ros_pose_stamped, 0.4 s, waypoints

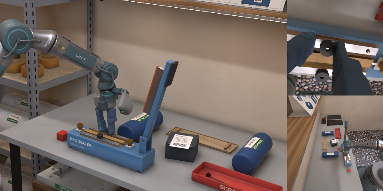R 432 -430 95, -4 -11 -99, -32 -94 12, 32. Base. Camera -1101 -1032 854, 90 28 -34, 31 -95 4
pose: {position: {x: 0.4325, y: -0.4296, z: 0.0949}, orientation: {x: 0.985, y: -0.161, z: -0.010, w: 0.059}}
gripper: {position: 0.0324}
base: {forward: 0.0000, left: 0.0000, turn_left: 0.000}

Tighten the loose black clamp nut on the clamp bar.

pose: {position: {x: 0.4357, y: -0.4315, z: 0.0944}, orientation: {x: 0.997, y: -0.053, z: -0.004, w: 0.059}}
base: {forward: -0.0001, left: 0.0003, turn_left: 0.000}
